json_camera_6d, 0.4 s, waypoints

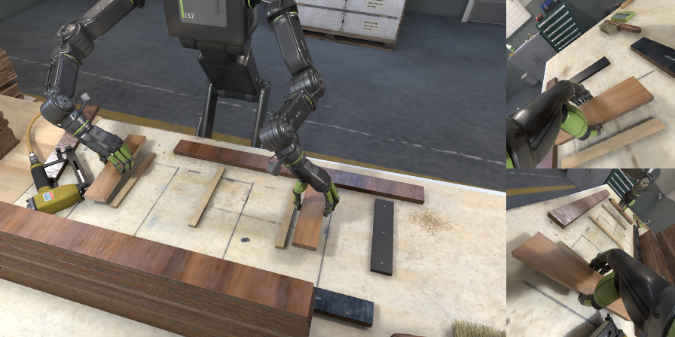R -406 -15 1099, 4 73 68, 98 10 -16, 54, tips 15 12 124, 21 81 125, 4 81 125, -13 81 121, -28 77 109. L 154 104 957, 1 81 58, -96 -15 23, 55, tips 16 -14 125, 21 -83 126, 4 -83 125, -13 -84 121, -28 -80 110. Camera 785, 0 -73 -68
{"right": {"position": [-0.406, -0.015, 1.099], "rotation": [0.190, -0.671, 0.717, 0.981, 0.103, -0.163], "gripper": 0.054, "thumb": [0.015, 0.012, 0.124], "index": [0.021, 0.081, 0.125], "middle": [0.004, 0.081, 0.125], "ring": [-0.013, 0.081, 0.121], "little": [-0.028, 0.077, 0.109]}, "left": {"position": [0.154, 0.104, 0.957], "rotation": [-0.278, 0.561, -0.780, -0.960, -0.154, 0.232], "gripper": 0.055, "thumb": [0.016, -0.014, 0.125], "index": [0.021, -0.083, 0.126], "middle": [0.004, -0.083, 0.125], "ring": [-0.013, -0.084, 0.121], "little": [-0.028, -0.080, 0.110]}}

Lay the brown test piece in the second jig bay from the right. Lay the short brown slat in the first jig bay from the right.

{"right": {"position": [-0.405, 0.006, 1.119], "rotation": [0.193, -0.676, 0.711, 0.981, 0.105, -0.166], "gripper": 0.040, "thumb": [0.015, 0.031, 0.121], "index": [0.021, 0.071, 0.124], "middle": [0.004, 0.075, 0.124], "ring": [-0.013, 0.078, 0.121], "little": [-0.028, 0.078, 0.109]}, "left": {"position": [0.153, 0.103, 0.956], "rotation": [-0.269, 0.567, -0.778, -0.963, -0.156, 0.220], "gripper": 0.039, "thumb": [0.016, -0.041, 0.119], "index": [0.020, -0.069, 0.124], "middle": [0.005, -0.075, 0.124], "ring": [-0.012, -0.081, 0.121], "little": [-0.028, -0.079, 0.110]}}
